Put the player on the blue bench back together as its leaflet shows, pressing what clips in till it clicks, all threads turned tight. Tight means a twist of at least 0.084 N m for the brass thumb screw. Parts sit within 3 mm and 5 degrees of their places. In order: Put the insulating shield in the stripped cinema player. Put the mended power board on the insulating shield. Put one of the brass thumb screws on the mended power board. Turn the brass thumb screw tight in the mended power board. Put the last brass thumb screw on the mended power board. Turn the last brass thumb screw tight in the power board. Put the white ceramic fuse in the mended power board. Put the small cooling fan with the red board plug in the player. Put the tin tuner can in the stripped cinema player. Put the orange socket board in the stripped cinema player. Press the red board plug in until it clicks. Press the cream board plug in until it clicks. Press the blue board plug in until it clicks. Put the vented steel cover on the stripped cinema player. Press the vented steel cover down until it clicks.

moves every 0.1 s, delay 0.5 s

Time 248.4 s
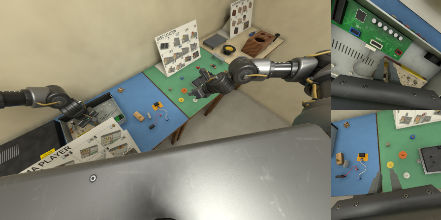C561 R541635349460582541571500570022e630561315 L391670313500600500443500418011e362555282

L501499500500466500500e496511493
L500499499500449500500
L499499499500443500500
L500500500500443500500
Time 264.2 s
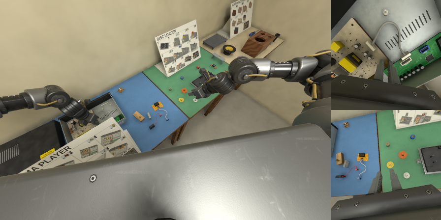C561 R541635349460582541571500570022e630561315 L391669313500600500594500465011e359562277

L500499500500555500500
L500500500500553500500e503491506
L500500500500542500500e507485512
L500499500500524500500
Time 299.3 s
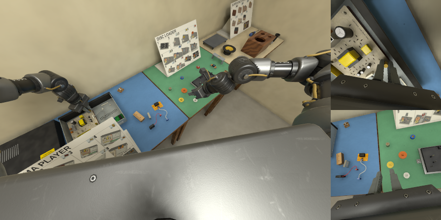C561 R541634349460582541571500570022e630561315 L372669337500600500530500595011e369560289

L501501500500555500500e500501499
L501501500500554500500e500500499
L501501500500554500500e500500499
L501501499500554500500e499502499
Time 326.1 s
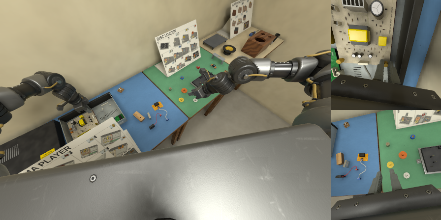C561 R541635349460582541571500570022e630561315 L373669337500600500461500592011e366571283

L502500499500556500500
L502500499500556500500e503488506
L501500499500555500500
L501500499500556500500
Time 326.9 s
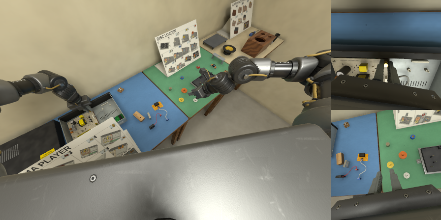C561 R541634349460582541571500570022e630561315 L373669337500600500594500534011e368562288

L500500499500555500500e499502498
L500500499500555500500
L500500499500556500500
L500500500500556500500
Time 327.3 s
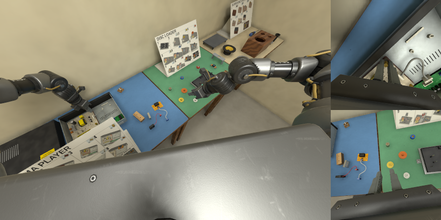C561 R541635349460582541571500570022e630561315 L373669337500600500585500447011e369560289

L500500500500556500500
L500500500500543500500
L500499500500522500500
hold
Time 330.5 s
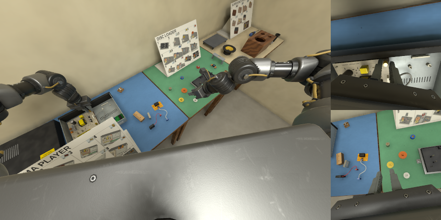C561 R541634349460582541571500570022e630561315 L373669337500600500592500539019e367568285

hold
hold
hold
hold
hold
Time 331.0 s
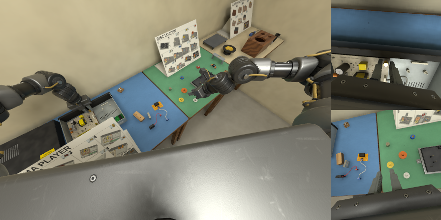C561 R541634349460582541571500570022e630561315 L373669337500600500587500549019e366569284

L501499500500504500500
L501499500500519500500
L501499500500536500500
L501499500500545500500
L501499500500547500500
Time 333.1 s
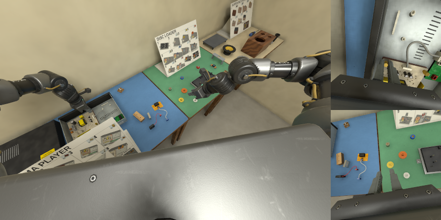C561 R541635349460582541571500570022e630561315 L373669337500600500562500422011e368562288

hold
hold
L500500500500517500500
L500500500500533500500
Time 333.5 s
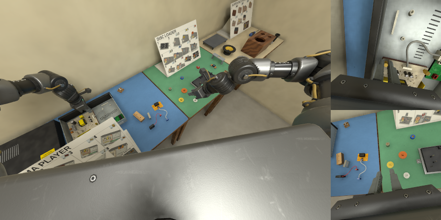C561 R541635349460582541571500570022e630561315 L373669337500600500561500421011e368562288

L500499500500541500500
L500499500500542500500
L500499500500542500500
L500499500500540500500
L500499500500529500500
L500499500500518500500
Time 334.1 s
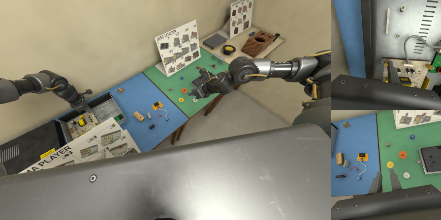C561 R541635349460582541571500570022e630561315 L373669337500600500541500409011e368560289

L500500500500511500500
L500500500500508500500
L500500500500506500500e502497502
L500499500500504500500
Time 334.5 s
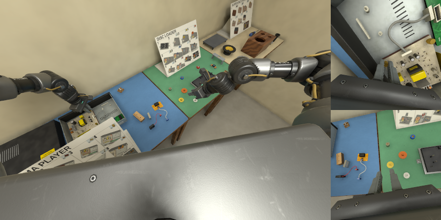C561 R541635349460582541571500570022e630561315 L373669337500600500483500401011e370557291

L500499500500504500500e503494504
L500499500500503500500e503494503
L500499500500502500500e502496502
hold
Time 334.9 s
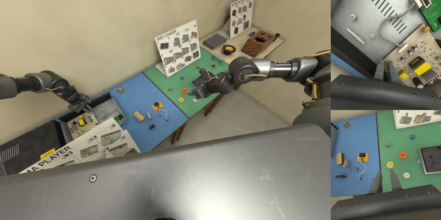C561 R541635349460582541571500570022e630561315 L373669337500600500464500407011e370556292

hold
hold
hold
L500499500500500500510
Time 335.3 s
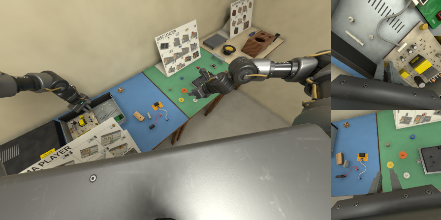C561 R541635349460582541571500570022e630561315 L373669337500600500459500409011e371554293

hold
hold
hold
hold
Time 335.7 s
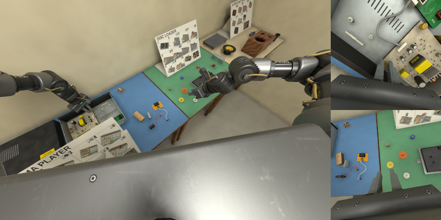C561 R541634349460582541571500570022e630561315 L373669337500600500459500409011e372554293

hold
L500497500500489500500
L500491500500468500500e491505491
L500485500500452500500
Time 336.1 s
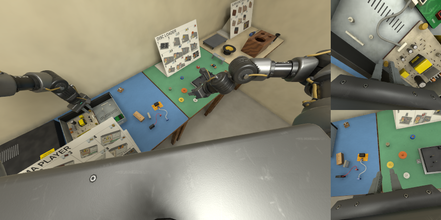C561 R541634349460582541571500570022e630561315 L373669337500600500459500409021e371554293

L500483499500445500500
L500484499500446500500
L500484500500446500500
L500484500500446500500
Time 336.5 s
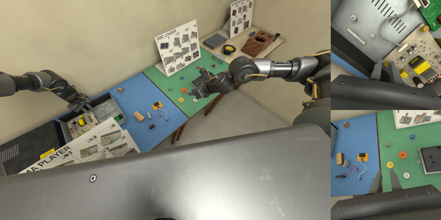C561 R541635349460582541571500570022e630561315 L373667337500600500477500403021e370554291

L501484500500446500500
L500487499499458500500
L500493500499479500500
L500498500500493500500
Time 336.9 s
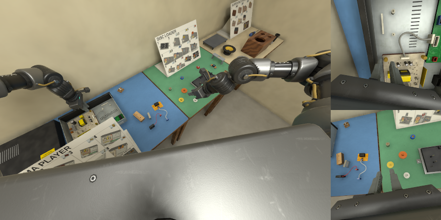C561 R541635349460582541571500570022e630561315 L373661337500600500544500410021e367555288

hold
hold
L500500500500501500500
hold
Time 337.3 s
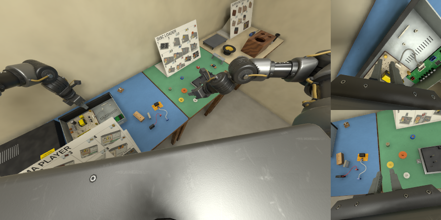C561 R541635349460582541571500570022e630561315 L373655337500600500590500457021e364555285

L505498506502496499497
L515493515505487498500
L525490525508479498500
L532489533511473498500
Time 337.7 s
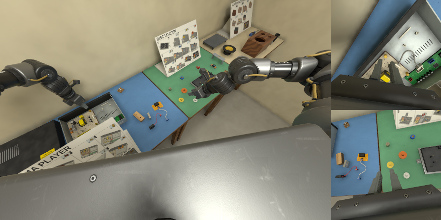C561 R541635349460582541571500570022e630561315 L373655337500600500591500459021e364555284

L536490537513469498500
L537493538514468500500
L536496539514467501500e523507524
L535500539514467503500
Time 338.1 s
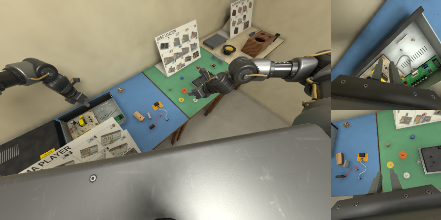C561 R541635349460582541571500570022e630561315 L377653341501600505595500470018e364555285

L535503539513467505500
L535507537512467506500
L533511536511468508500
L531514534510469509500
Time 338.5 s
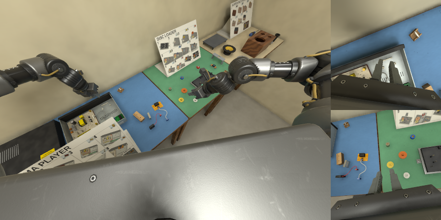C561 R541635349460582541571500570022e630561315 L392650356496597523599501514018e368558289

L528514529509472509500
L523513523507477508500
L517510516505483507500
L508505507502491504500
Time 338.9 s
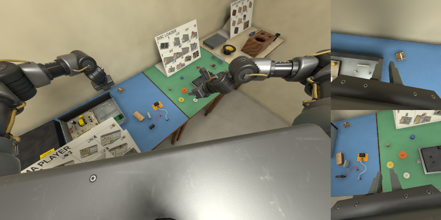C561 R541634349460582541571500570022e630561315 L406651372476591534581500558018e385562303

hold
hold
hold
hold
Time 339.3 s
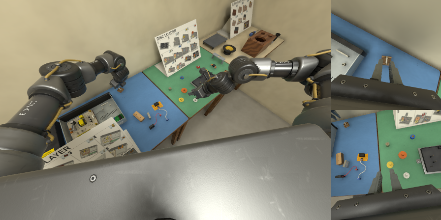C561 R541634349460582541571500570022e629561315 L417657384454583530555500584018e417571315

hold
L501500500
L501501500
hold
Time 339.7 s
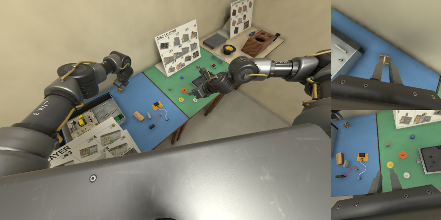C561 R541634349460582541571500570022e630561315 L418658385451582529550500586018e428574316

hold
hold
L493510503500499500500
L486520506
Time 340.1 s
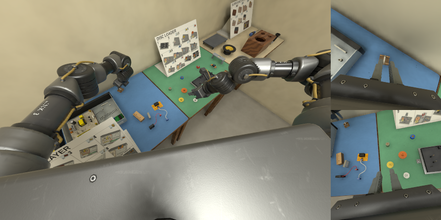C561 R541634349460582541571500570022e630561315 L418658385450582529551500586018e428574316

L485524506501499500500
L490521506
L495518505e528517494
L497514501e522513494
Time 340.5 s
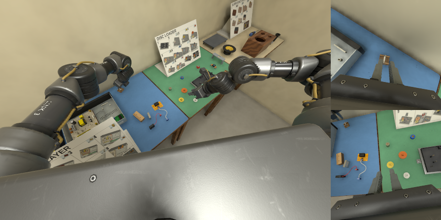C561 R541634349460582541571500570022e630561315 L418658385451582529551500586018e428574316

L497509497
hold
hold
hold
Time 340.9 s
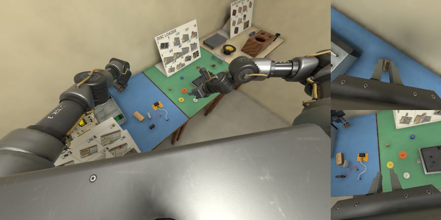C561 R541634349460582541571500570022e630561315 L413669388451582529550499587018e439583313

hold
L500500500500500500482
hold
L500500500
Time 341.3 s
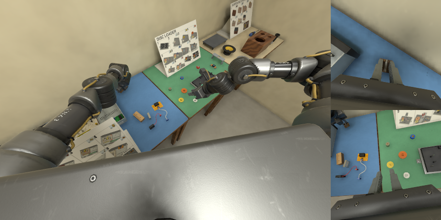C561 R541635349460582541571500570022e630561315 L412671387450582529549499587018e441585312

hold
hold
hold
L501496500e495497502
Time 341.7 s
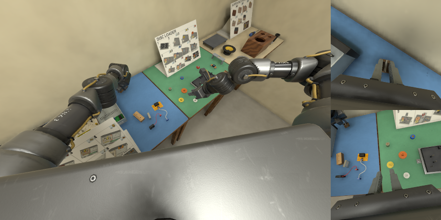C561 R541635349460582541571500570022e630561315 L412671387450582529549499587012e441585312

L501490500e483492504
L499481500e471486506
L499473499e469480507
L499465499e470477506
L499458499
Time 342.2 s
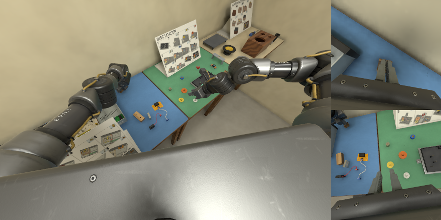C561 R541635349460582541571500570022e630561315 L412671387450582529549499587005e441585312

L500457500
L500462499
L500474499
L500487500
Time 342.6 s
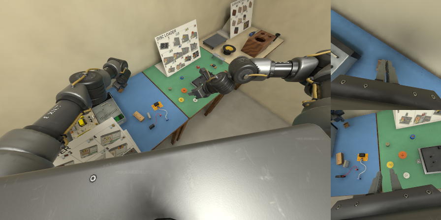C561 R541634349460582541571500570022e630561315 L413664388450582529550499587005e431579314

hold
hold
hold
hold
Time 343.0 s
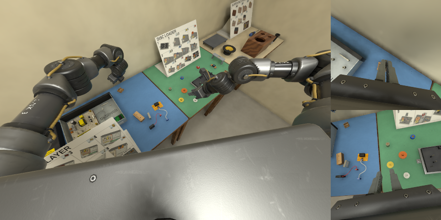C561 R541635349460582541571500570022e630561315 L412648388450582529550499587005e421569316

L502500501e506496502
L504500502e507492502
L505500502501501500500e507490503
L503500501e507487503
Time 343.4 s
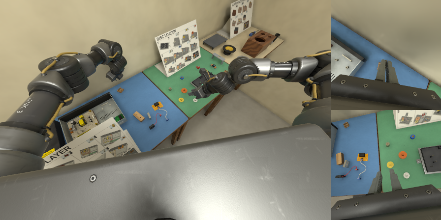C561 R541635349460582541571500570022e630561315 L412645387450582529549499587005e421567316

Le508486503
L498499498e507487504
L496500497499499500500e505491502
L496499498499499500500e503494501
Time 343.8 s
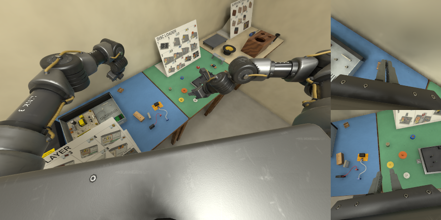C561 R541635349460582541571500570022e630561315 L413645388450582529550499587005e423566317

L497499499
hold
hold
L499500498499501500500
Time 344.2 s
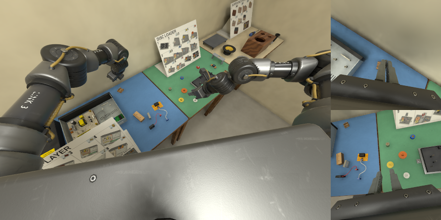C561 R541635349460582541571500570022e630561315 L413645388450581530550499587005e425561318

L493502488499508500500
L488503478500515500500e442488489
L481504467500522499500e421492478
L477504460500528499500e412492467
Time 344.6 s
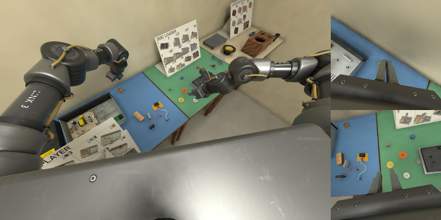C561 R541635349460582541571500570022e630561315 L412645387450582529549499587005e426559319

L475504455500532499500
L476504453500532499500
L477505451500532499500
L478505451500532499500e429503430
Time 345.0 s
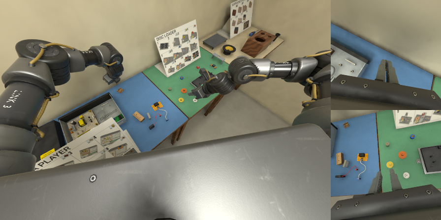C561 R541635349460582541571500570022e629562315 L409646381454582535561500579005e414557316

L478505450500532499500e435509422
L476505450500533499500e445511417
L476504450501533500500e458510419
L477503451501533500500e468508422
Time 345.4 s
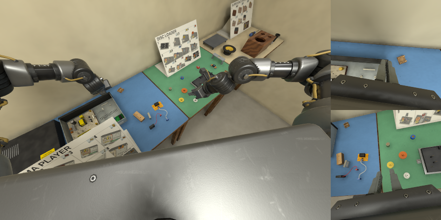C561 R541634349460582541571500570022e630561315 L400647363474582551589500545005e381552301

L478504450501533499500
L476505448501533499500
L475505447500533500500
L475506447500533500500
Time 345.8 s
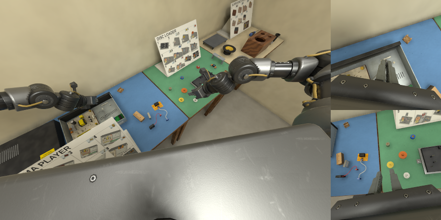C561 R541634349460582541571500570022e630561315 L390649343500583556600500501005e355555271

L477509451500531500500
L479515454500528500500
L485525467499519500500
L492532485499509500500
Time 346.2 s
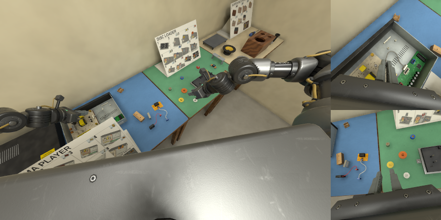C561 R541635349460582541571500570022e630561315 L381651322525582551590500456005e344556242

L498526496499503500500
L500512499
L500502500
hold
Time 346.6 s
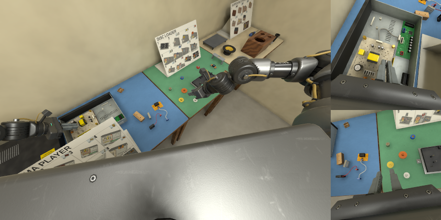C561 R541635350460582541571500570022e630561315 L371656302544582537564501423005e343555230

hold
hold
hold
L499500501
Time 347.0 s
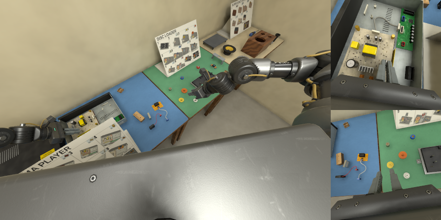C561 R541635349460582541571500570022e630561315 L371665300546582534560499420005e344559234

hold
hold
L500500500
hold
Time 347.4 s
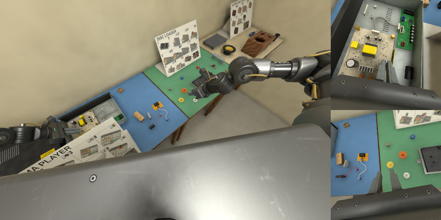C561 R541635349460582541571500570022e630561315 L370664300546582534560499420005e344559234

hold
L500503500501500500500
L500505500
L500506500
L500506501
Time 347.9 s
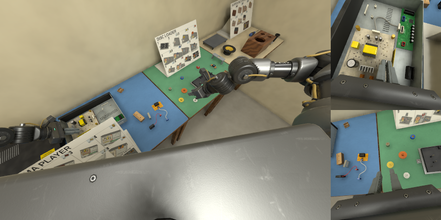C561 R541635349460582541571500570022e630561315 L370664300546582534560499420005e344559234

L501505500
L501504500
hold
hold
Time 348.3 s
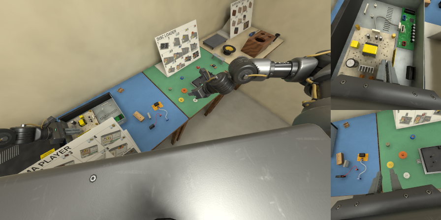C561 R541635349460582541571500570022e630561315 L370666300546582535560500420005e344559235

hold
L499505500
L499508500
L499508499
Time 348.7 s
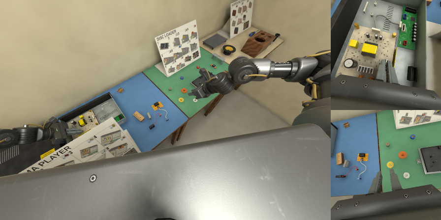C561 R541635349460582541571500570022e630561315 L370668301546582535560500420005e344560236

hold
hold
hold
L499501500
L499498500
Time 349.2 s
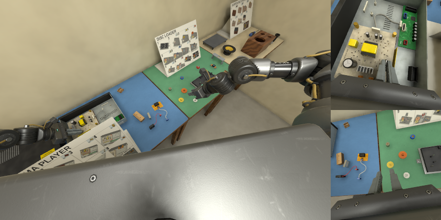C561 R541635350460582541571500570022e630561315 L370669301546581535560500420005e344561237

L499497500
hold
hold
L500497500501500500512
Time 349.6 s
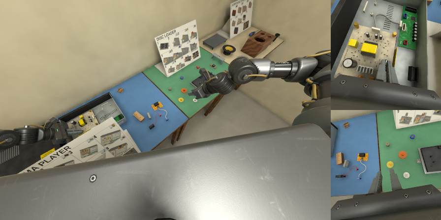C561 R541635350460582541571500570022e629561315 L370669301546581535560501420005e344561237

hold
hold
hold
hold
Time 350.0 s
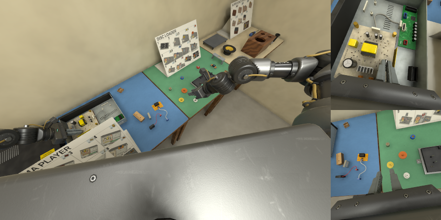C561 R541635349460582541571500570022e630561315 L371668300546582534560500420005e344560236

hold
hold
hold
L500500499
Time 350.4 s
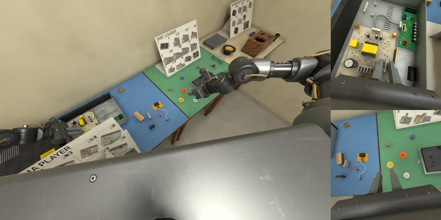C561 R541635349460582541571500570022e630561315 L370668300546582535560500420017e344560236

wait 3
R489506496500490500494 L500488500
R477513492500479501500 L502477502500499500500
R468519489501470501500 L509473514499495501500
R464522487501465501500 L518478527497491503500
R461524487500462501500e474513518 L526483538496487504500
R461524487500461502500e466510522 L531488544496484504500
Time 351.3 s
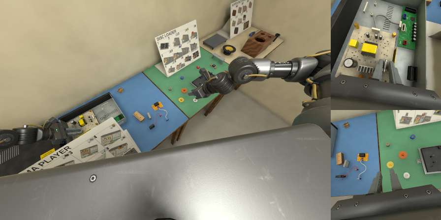C561 R541635349459582541571500571022e630561315 L370667300546582535560500420017e344560235

R462523487500462502500 L533491543495483504500
R462523484500462502500 L536491540495482504500
R464523484500462501500 L537492536495481504500
R466522485500463501500 L538493531495481503500
